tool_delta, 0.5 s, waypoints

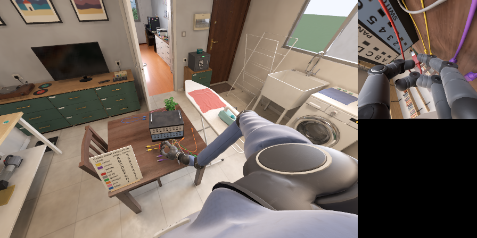R -157 909 605, -79 25 56, -21 74 -63, 0, tips 0 -17 166, 15 8 175, -15 -25 119. Base. Camera 1731, 0 69 72, 100 0 0

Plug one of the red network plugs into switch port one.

R505478576517492486500t500505498i500489495m500500500 B500500500
